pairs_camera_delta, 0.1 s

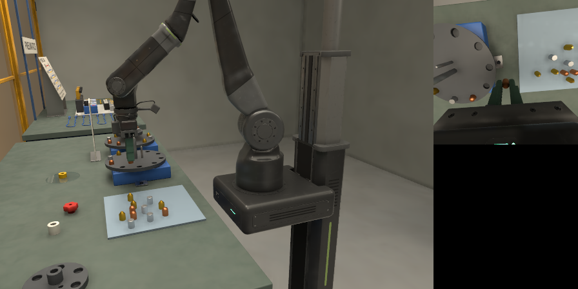R -267 36 1022, 2 96 27, 34 25 -91, 14. Base. Camera 417, -2 -96 -27

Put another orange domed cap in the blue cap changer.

position x=-34 y=-8 z=+34 rotation rx=+0.4 ry=-0.1 rz=+0.2 grip=-7
